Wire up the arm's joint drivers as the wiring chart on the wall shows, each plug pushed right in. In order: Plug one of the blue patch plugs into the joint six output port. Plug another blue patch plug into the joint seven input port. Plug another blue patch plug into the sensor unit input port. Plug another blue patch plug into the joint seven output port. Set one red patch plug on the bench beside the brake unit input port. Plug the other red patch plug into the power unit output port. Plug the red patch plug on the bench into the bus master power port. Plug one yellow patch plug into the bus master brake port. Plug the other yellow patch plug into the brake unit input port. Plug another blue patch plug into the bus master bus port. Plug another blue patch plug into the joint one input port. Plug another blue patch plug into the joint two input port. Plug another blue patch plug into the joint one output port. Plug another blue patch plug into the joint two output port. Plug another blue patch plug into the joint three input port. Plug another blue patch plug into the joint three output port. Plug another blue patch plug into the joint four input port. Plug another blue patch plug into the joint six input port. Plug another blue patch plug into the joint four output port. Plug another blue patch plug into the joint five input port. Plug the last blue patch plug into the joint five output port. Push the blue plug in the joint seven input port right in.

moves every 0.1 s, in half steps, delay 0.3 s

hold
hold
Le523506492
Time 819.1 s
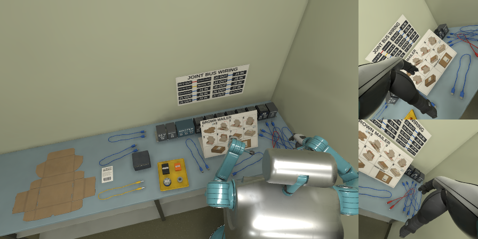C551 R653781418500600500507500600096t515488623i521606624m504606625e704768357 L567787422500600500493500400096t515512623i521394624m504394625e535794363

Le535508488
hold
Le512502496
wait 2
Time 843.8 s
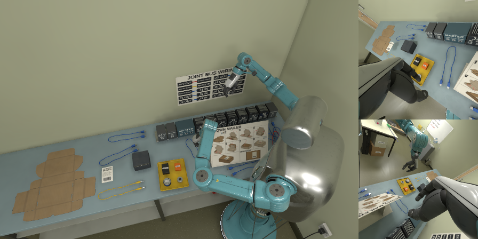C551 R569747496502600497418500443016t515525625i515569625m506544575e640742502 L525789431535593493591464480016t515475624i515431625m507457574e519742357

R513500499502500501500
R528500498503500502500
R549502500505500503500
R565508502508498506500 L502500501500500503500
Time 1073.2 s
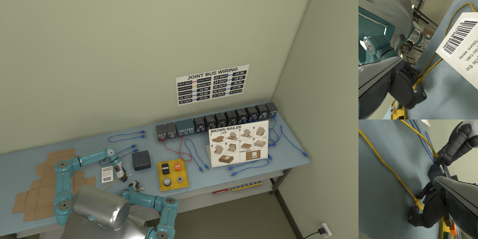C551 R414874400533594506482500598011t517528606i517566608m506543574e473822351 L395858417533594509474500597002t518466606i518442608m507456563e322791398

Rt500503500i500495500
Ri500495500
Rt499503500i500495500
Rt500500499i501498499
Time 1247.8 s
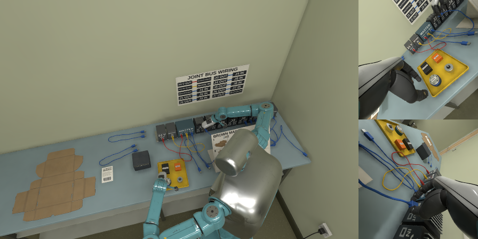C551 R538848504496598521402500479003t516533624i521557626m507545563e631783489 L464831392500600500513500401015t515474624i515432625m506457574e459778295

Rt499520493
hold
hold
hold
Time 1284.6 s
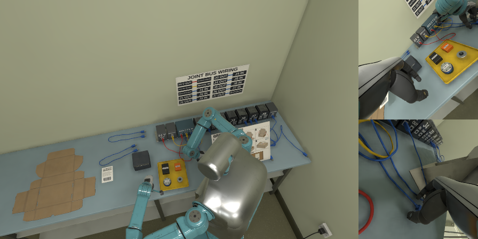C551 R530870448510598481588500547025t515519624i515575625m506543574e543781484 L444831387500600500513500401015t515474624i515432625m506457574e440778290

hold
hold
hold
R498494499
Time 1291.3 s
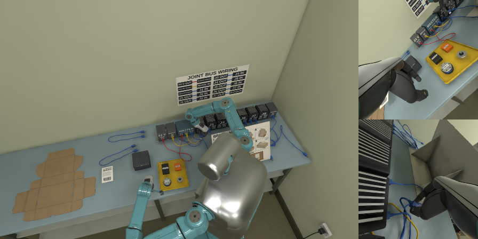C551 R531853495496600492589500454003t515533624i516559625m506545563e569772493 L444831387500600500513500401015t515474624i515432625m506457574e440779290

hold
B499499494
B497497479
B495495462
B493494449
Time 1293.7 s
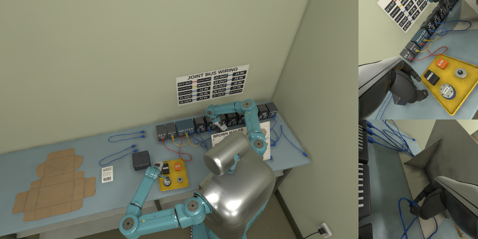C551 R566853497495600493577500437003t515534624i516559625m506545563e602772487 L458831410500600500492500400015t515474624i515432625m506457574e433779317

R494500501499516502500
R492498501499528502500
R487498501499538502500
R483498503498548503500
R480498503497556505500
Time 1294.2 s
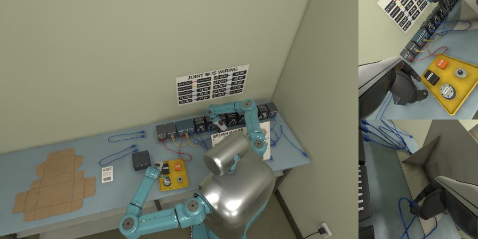C551 R565853497493600493572500431003t515534624i516559625m506545563e602772487 L457831410500600500492500400015t515474624i515432625m506457574e433779317

R480498503497560505500e518504498
R480500503499560504500e521498498
R479498502499560504500
R479498502499560504500
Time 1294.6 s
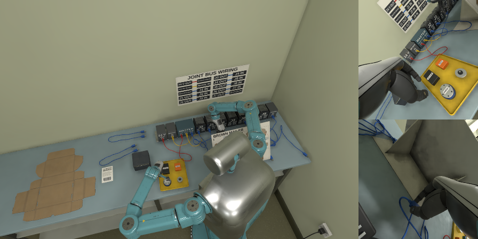C551 R561852497489599495542500409003t515534624i516559625m506545563e604774487 L457831410500600500492500400015t515474624i515432625m506457574e433779317

R479498502499560504500
R479498502501560506500
R480498501501560506500
R480498501501560506500e544492487
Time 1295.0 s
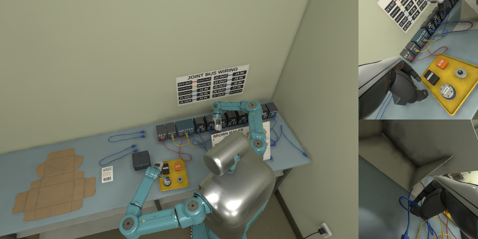C551 R556852498485599500498500400003t515534624i516559625m506545563e610774486 L458831410500600500492500400015t515474624i515432625m506457574e433778317

R479498502501560506500
R479498502504560505500
R482500505504560505500
R487502508502560504500
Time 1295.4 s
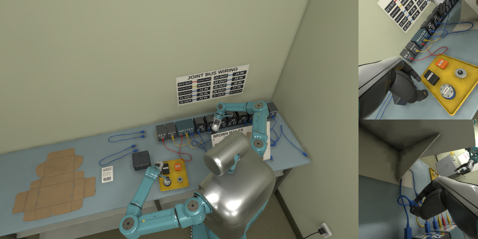C551 R552852499484598508454500411003t515534624i516559625m506545563e619774484 L458831410500600500492500400015t515474624i515432625m506457574e433778317

R497508515500560503500t504517494
R504512522502558501500e525492488
R512514525502552501500
R514514525502544501500
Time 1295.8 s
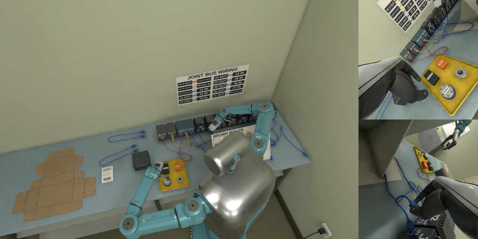C551 R548852501488598517420500440003t515534624i516559625m506545563e627773481 L458831410500600500492500400015t515474624i515432625m506457574e433778317

R513512519502532501500
R510508514500520500500
R504504508500510500500
hold
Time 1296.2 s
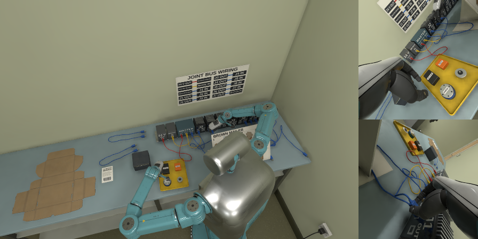C551 R551855506494598521404500472003t517534624i516559625m506545563e632772479 L458831410500600500492500400015t515474624i515432625m506457574e433779317

hold
R500500500500500500500
hold
R502502501t501517494
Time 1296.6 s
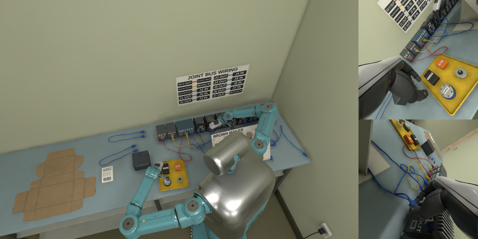C551 R552856507495598521402500479003t517534624i516559625m506545563e632772478 L458831410500600500492500400015t515474624i515432625m506457574e433779317

R508508503
R514514508502498501500
R519522511503498502500
R522528513503498502500
R518520513
R510512510
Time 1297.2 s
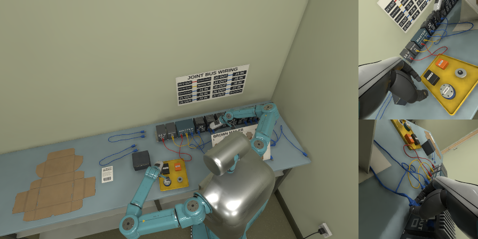C551 R553857508495597522402500478003t517534624i516559625m506545563e633773478 L457831410500600500492500400015t515474624i515432625m506457574e433779317

hold
hold
hold
hold
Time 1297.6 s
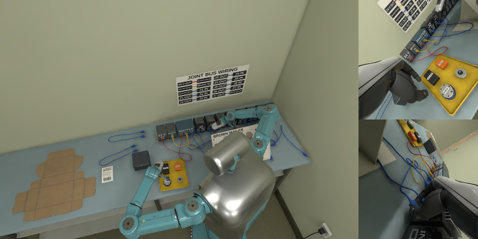C551 R557861511494597523403499478003t517534624i516559625m506545563e634775477 L458831410500600500492500400015t515474624i515432625m506457574e433779317

hold
R500500500502498501500
R500498503502498504500t500517494
R501498506
R499500509
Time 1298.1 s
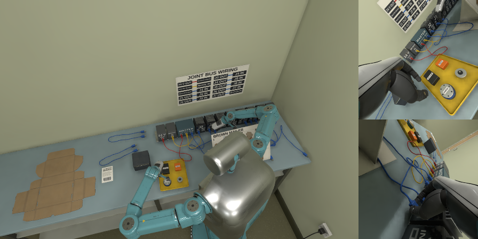C551 R557861511493597523403499477003t517534624i516559625m506545563e634775477 L458831410500600500492500400015t515474624i515432625m506457574e433779317

R497500510
R500500510503502500500
R500500510
R502502511
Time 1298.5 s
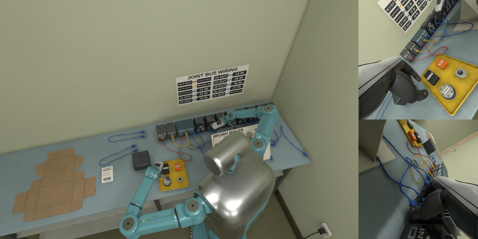C551 R557861512492597524403497477003t516534624i516559625m506545563e634776477 L458831410500600500492500400015t515474624i515432625m506457574e433779317

R500502510
hold
hold
hold
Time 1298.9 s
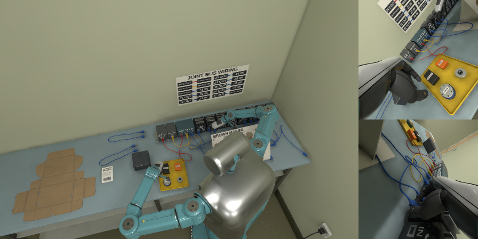C551 R557861513492597524403498477003t517534624i516559625m506545563e633776478 L458831410500600500492500400015t515474624i515432625m506457574e433779317

Rt500521492i503479491
R501500506t502533484i506467482m500499501
R501500508t504538479i509462477
R501500513t504539479i509461476
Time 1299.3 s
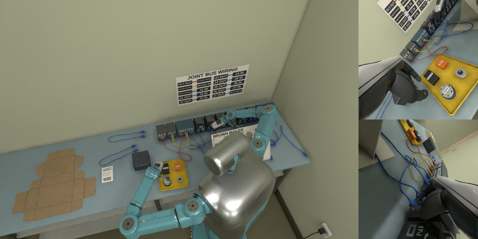C551 R557861514492597525403498477003t516534624i516559625m506545563e633776478 L458831410500600500492500400015t515474624i515432625m506457574e433779317

R501500516
R501500520m500501499
R501500523504502501500
R502500526
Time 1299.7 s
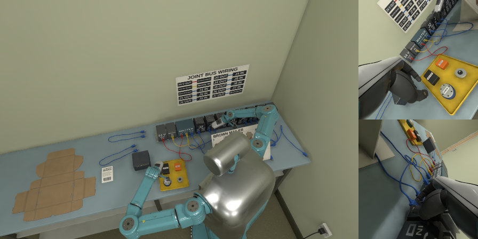C551 R557861514492597524403498477001t517535623i516559625m506544563e633776478 L458831410500600500492500400015t515474624i515432625m506457574e433779317

R502500528
R503502527
hold
R502500521
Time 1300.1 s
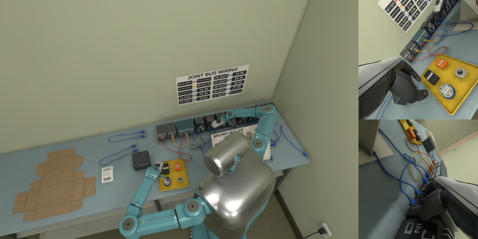C551 R557861516492597525403498477002t517535623i516559625m506545563e632776478 L457831410500600500492500400015t515474624i515432625m506457574e433779317

R502500511
R499502502500502500500
R499502502
hold
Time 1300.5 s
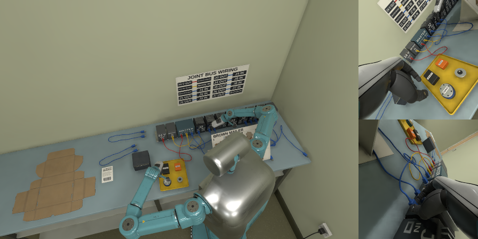C551 R557861516492597525403498477002t519536623i516559625m506545563e632777478 L457831410500600500492500400015t515474624i515432625m506457574e433779317

hold
Rt502530486i506469484
Rt501511496i502489496
Rt500499500i500501500
Rt500499500
Rt500498500i500501500
Rt499498500i499501500
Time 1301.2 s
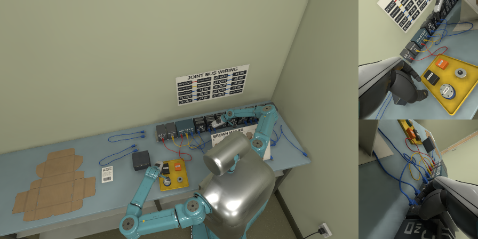C551 R557861516492597524403498477003t518535624i516560626m507545562e632776478 L458831410500600500492500400015t515474624i515432625m506457574e433779317

Rt499495500i499505500m500500502
Rt498493500i499507499
Rt498495500i500505499m500499505
Ri500502500m500498508
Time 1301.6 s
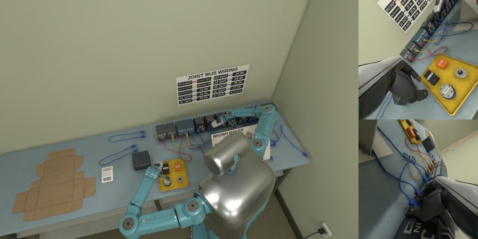C551 R556862516492597525403498477007t518532624i515562626m507545562e632776478 L457831410500600500492500400015t515474624i515432625m506457574e433779317

R500500497m500499505
R500494497t499500501
R501488496m500500502
R500478493 L498500499
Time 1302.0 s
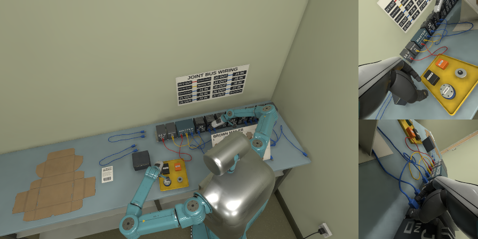C551 R556862516492597525403498477014t516526624i515568625m507544569e632776478 L458831410500600500492500400015t515474624i515432625m506457574e433779317

R497468490 L495500497500504500500
R486456482498504499500m500500502 L485502490500510500500
R471448475496506499500m500500502 L475504480500518500500
R451440468493510500500 L461506468499528502500
